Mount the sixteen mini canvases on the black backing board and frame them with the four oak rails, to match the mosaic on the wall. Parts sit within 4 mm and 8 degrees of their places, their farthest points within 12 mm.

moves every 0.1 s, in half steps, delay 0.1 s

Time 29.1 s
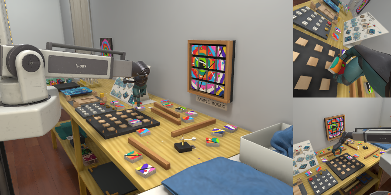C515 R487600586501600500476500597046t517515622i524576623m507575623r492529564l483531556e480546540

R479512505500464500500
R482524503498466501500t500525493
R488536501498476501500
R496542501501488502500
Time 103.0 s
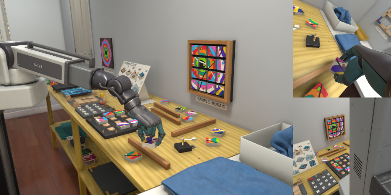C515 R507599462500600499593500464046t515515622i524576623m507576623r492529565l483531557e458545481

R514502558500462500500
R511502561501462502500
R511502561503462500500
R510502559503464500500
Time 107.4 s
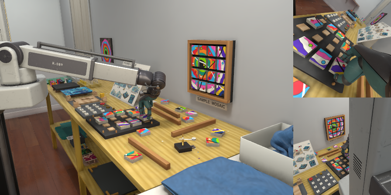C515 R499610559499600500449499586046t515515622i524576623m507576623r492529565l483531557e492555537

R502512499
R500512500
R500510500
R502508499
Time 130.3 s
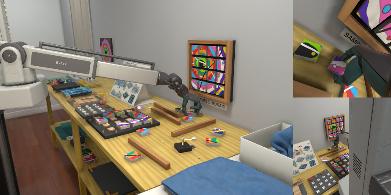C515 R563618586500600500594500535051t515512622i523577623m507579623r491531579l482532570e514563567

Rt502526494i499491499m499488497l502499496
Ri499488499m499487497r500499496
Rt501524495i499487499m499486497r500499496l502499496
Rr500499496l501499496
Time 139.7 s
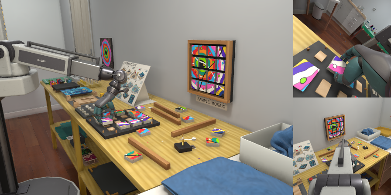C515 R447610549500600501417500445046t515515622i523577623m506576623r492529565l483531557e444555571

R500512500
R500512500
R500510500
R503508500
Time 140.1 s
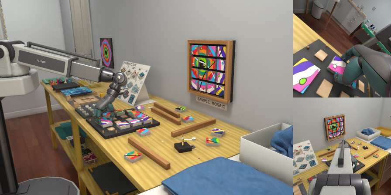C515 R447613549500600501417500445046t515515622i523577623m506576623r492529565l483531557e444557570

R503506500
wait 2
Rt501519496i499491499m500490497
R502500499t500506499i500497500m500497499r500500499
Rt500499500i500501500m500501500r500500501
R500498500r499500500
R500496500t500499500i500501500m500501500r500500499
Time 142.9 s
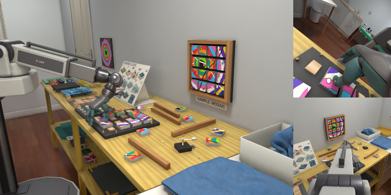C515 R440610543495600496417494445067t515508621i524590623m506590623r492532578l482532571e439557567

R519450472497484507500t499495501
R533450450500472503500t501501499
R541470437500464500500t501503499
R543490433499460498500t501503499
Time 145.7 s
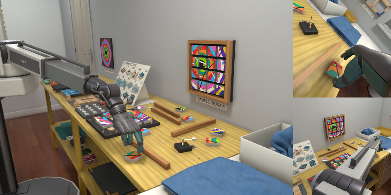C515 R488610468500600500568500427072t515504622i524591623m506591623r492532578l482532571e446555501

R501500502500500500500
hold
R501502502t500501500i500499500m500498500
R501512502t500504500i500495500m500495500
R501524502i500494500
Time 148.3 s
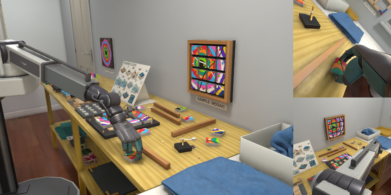C515 R488618468500600500568500427046t515515622i524575623m506576623r492529568l484530560e446563501

R500458503r499500496l500501499
R499434516
R498422536500502500500
R495432562500504500500
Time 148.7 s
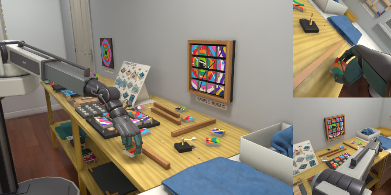C515 R487610470500600500568500427046t515515622i524575623m506576623r492529565l483530557e445556502

R491454585500506500500
R490478600500506500500
R490492605501506502500
R489500606501508502500
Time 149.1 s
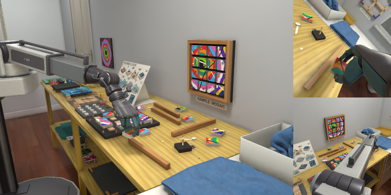C515 R486600486501600500565499424046t515515622i524575623m506576623r492529565l483531557e443546518

R489500606500508500500
R490500605500506500500
R490500605501506502500
R490500605503506500500
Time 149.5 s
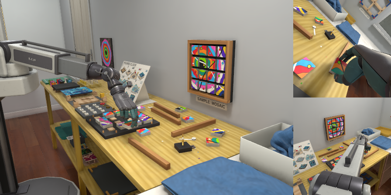C515 R483599509501600500561499421046t515515622i524575623m506576623r492529565l483531557e440546539

R489500606503508500500
R489500606501508502500
R490502605501506502500
R490502605501506502500
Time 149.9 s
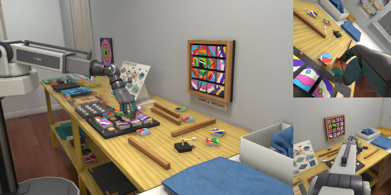C515 R480599532501600500556500417046t515515622i524575623m506576623r492529565l483531557e437545559

R490500605500506500500
R491508599502506499500
R492522589503506500500
R493534566
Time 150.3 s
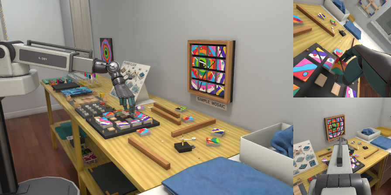C515 R478600554501600500552499415046t515515622i524575623m506576623r492529565l483531557e435546578

R496540537501502502500
R500534514
R502516503
hold
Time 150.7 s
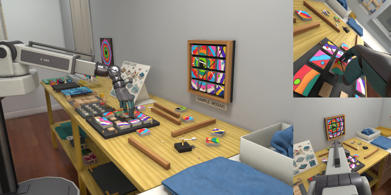C515 R477607564500600500550500413046t515515622i524575623m506576623r492529565l483531557e435552586

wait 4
R502500499
hold
hold
R502510499502502499500
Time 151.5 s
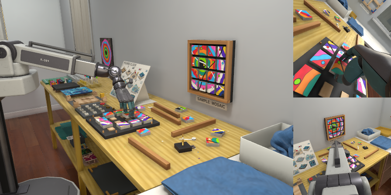C515 R477608564500600501550500413046t515515622i524575623m506576623r492529565l483531557e435552586

R500518497502502496500
R500518497
R502514499
R503512500
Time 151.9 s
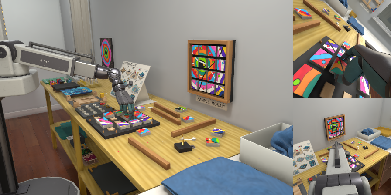C515 R477611564502600502549500413046t515515622i524575623m506576623r492529565l483531557e434555586

R502512499
R502508499
R500506500t503526494i498485498m500487497r500500498l501500500
hold
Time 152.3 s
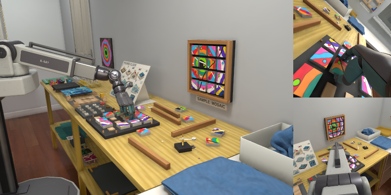C515 R477613564502600502549500413046t515515622i524575623m506576623r492529565l483531557e434557586

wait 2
Rt501513498i499493499m500493499r500500499
R502500499t499500500i501500500m499500500r500500501l500500501
Rt500499500i500501500m500501500r500500501l500500501
R503500500r499500500l500500501
R503496500t500499500i500501500m500501500r500500499l500500499
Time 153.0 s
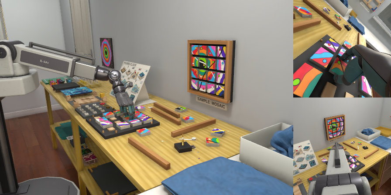C515 R477613564502600502549500413049t515513622i524577623m506577623r492529566l483530557e434557586

R502492499i500501500m500502500
R502482499t500496500i500505500m500506500r501500500l500500501
R503472498t500493499i500510500m500508500r500500504l500500503
R508476487494500499500t500493499i500510499m500509499r499502509l500501509
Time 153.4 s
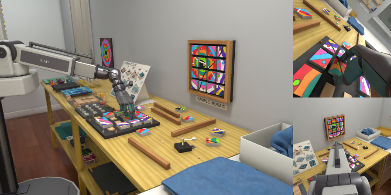C515 R477610564502600502549500413055t515510622i524580623m506581623r493528565l482530557e434555586

R515486472490500497500t500497500i500506500m500506500l500501507
R518496463487500495500m500503500r499502508l500501507
R518504460485500496500t500502500r500501503l500501504
R512512475r500501503l500501504
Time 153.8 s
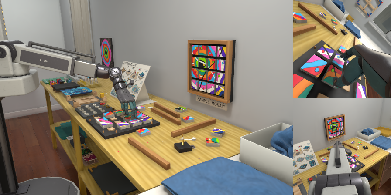C515 R480607557505600494549492413068t515506622i524588623m507588623r491531575l482531566e436553584

R504516492r500501502l500501504
R503518500
R501522502r500500501
R500524500
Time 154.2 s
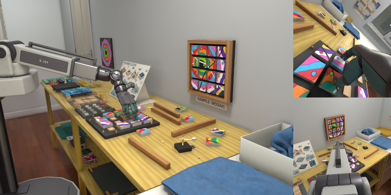C515 R481610555505600492549490414066t514507622i524588623m507589623r491532578l482532569e437557582

R502528499t501499501l500500501
R503528498t500497501
R503528498
Rt501496502
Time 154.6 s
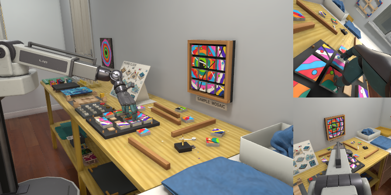C515 R480610555504600494550493413064t515509621i524588623m507589623r491532579l482532570e437557582

R503526498493502497500t501495502
hold
Rt501494502
R502522496t502491502i500503500m500503500
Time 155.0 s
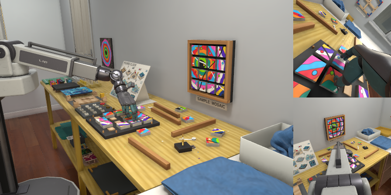C515 R481610555504600495549493413064t514509621i524588623m507589623r491532579l482532570e438557582

R502498496492500499500t502489502
R502472496492498499500t502489502
R506452491493486497500t501493500
R508448484499472498500t500502499
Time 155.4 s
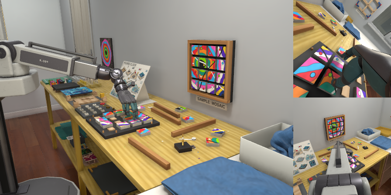C515 R481606555505600492551491414077t516499623i524591623m507591623r491532579l482532570e437555582

R511468478500466500500t499505499
R516488477500464500500
R516500477501462502500
R514502475503462500500
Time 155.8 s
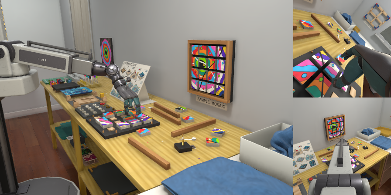C515 R484601550506600494574492433073t515503622i524591623m507591623r491532579l482532570e434548572

R513500476503464500500t500501500
R513500476501464502500
R516500477501464502500
R516502477501462502500
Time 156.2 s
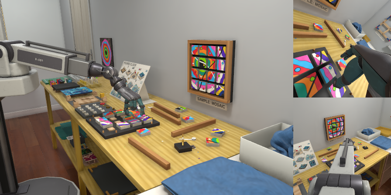C515 R487601545505600497589494455072t515504622i524591623m507591623r491532579l482532570e434548561

R513502476501462502500
R514500475501464502500
R516500477500464503500
R514500478500462503500
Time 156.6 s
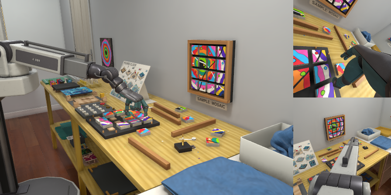C515 R489601540504600499598495478072t515504622i524591623m507591623r491532579l482532570e435548552

R514500478501462502500
R514502478501462502500
R514502478500464503500
R514502475500464503500
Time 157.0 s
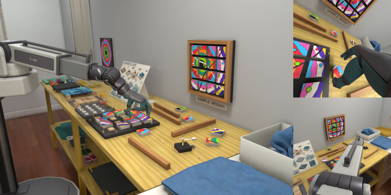C515 R492601535503600500599497510072t515504622i524591623m507591623r491532579l482532570e441548538

R514502478500462503500
R514504478500462503500
R515518480500466503500
R513534481500470503500
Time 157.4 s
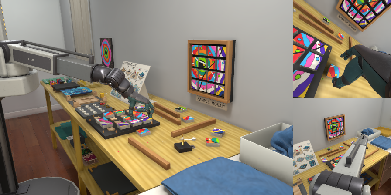C515 R495601531501600500594499534072t515504622i524591623m507591623r491532579l482532570e446548529

R508544487500478503500
R504544495
R502526499500496500500
hold
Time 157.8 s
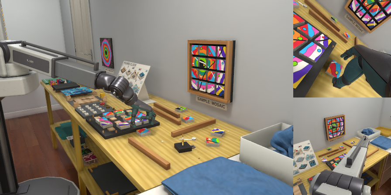C515 R496610528500600500589500546072t515504622i524591623m507591623r491532579l482532570e451555523

R501502502
hold
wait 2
R500512500t500503500i500497501m500497500
R501524502t500505500i500495501m500495500
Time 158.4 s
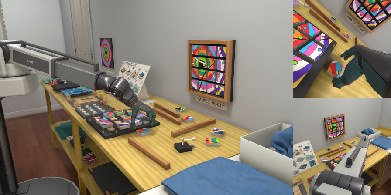C515 R496610528500600500588500547072t515504622i524591623m507591623r491532579l482532570e451556523

R501530502
R501526502t500503500m500495500
R500522500t500502500m500495500
R501516502t500502500m500495500
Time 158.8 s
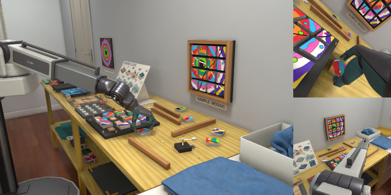C515 R496616528500600500588500547062t515509622i524586623m507585623r491532579l482532570e451562523

R501508502t500503500i500504500m500495500
Rt500503500m500495500
Rt500503500m500494500
Rt500503500i500502500m500494500
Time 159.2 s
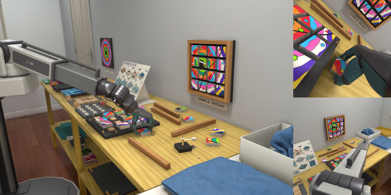C515 R496618528500600500588500547058t515511622i524589623m506580623r491532579l482532570e452562523

Rt500503500m500494500
Rt500503499i500499500m500498499
Rt500513498i499493501m500494498r500499496l501500498
Rt501522495i499489501m499489496l501499496
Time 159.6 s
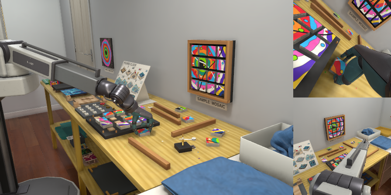C515 R496618528500600500588500547055t516513622i524589623m506576623r491531578l482532570e452562523

Rt501523495i499489501m499487496r500499496l502499496
Ri499492500m499484495r500499496l502499496
Rt500519496m500482495r500499496l502500496
Rr500499496l501499496
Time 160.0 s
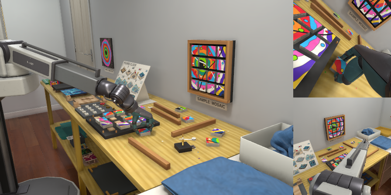C515 R496618528500600500588500547047t516518622i523581624m505578623r492530574l483531565e452562523

Ri500496500r500499496l501499496
R500496500t499520495r500499496l500500497
R501472502
R501444504500498500500r500499496l500500498
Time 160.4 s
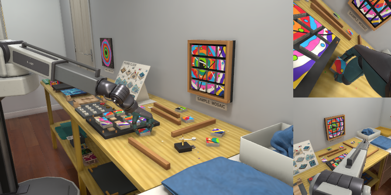C515 R496618528500600500588500547047t516517622i523580624m506578623r492529570l484530560e451562523

R497424517500488500500
R491418533500478500500r500500496l500501498
R486442546500470500500
R485474555500464500500
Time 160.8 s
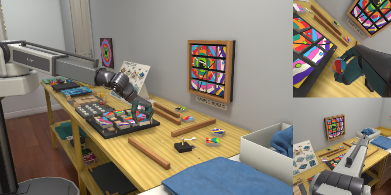C515 R495603532500600500584500554047t516517622i523580624m506578623r492528567l483530558e451549525

R486494556500462500500r500500497
R486500556501460502500
R484502558501460502500
R483500556501462502500
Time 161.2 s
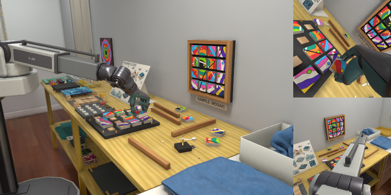C515 R492599544500600500566500575047t516517622i523580624m506578623r492529565l483531556e453546531

R483500556501462502500
R484500558501462502500
R484502558500462500500
R484502558500462500500t498520495
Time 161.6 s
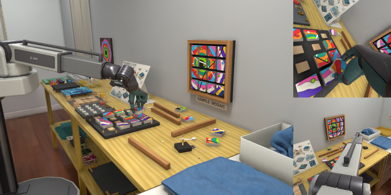C515 R487599557500600500539500592047t516517622i523580624m506578623r492528564l483531556e457546540

R483500556501462502500
R484500558501460502500
R484500558501460502500
R484500558501462502500
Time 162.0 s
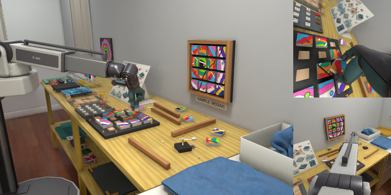C515 R484600568500600500514500599047t514517622i523580624m506578623r492528564l483531556e460546547

R483500556501462502500
R485500555501462502500
R486500556500462500500
R484500558500462500500
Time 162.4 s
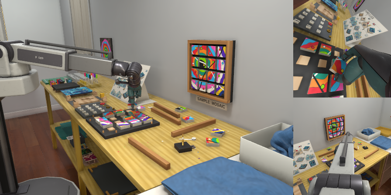C515 R480600581500600500485500599047t514517622i523580624m506578623r492528564l483531556e464546559

R483500556501462502500
R483502556501462502500
R485512555501464502500
R486524549500466500500
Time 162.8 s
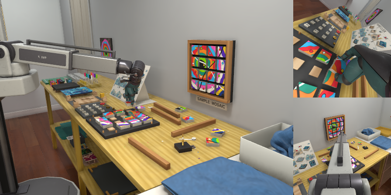C515 R476600593500600500457500590047t514517622i523580624m506578623r492528564l483531556e467547572

R491536533500478500500
R497542517501490502500t501520495
R499530506501496502500
hold
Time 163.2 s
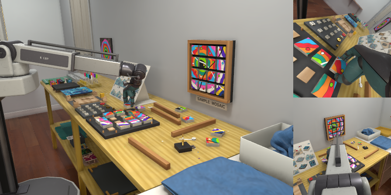C515 R474607600499600500442500582047t514517622i523580624m506578623r492528564l483531556e469553581

hold
hold
R500506500502504499500
R500514500502506499500
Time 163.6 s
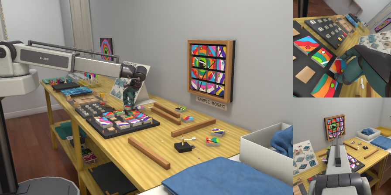C515 R474608601499600500442500581047t515517622i523580624m506578623r492528564l483531556e469554581

R500516500
R500514500
R500512500
R502510499
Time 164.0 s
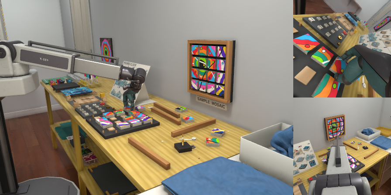C515 R474611601500600501444499583047t515517622i523580624m506578623r492528564l483531556e468557581

R502508499
R502506499
hold
hold
